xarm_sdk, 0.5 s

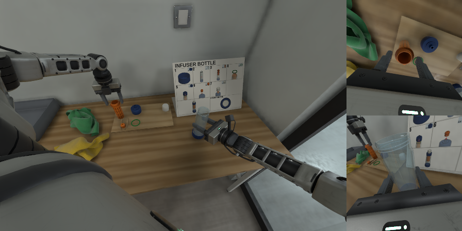R 511 127 897, 32 92 -21, 94 -33 0, 56. L 390 562 926, -1 0 -100, 68 -74 0, 64. Base. Head 30 47. Camera 109 40 1358, 59 34 -73, 50 -86 0
right.set_servo_cartesian([511.2, 127.1, 896.8, 179.8, -77.7, 71.0])
right.set_gripper_position(430)
left.set_servo_cartesian([390.0, 561.9, 926.4, -179.8, 0.3, 42.5])
left.set_gripper_position(496)
base.move(0.0, 0.0, 0.0)
head.move(30.2, 46.7)

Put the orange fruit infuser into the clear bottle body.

right.set_servo_cartesian([511.2, 127.1, 893.9, 180.2, -77.4, 70.5])
right.set_gripper_position(355)
left.set_servo_cartesian([390.2, 561.9, 926.8, -179.8, 0.3, 42.7])
left.set_gripper_position(221)
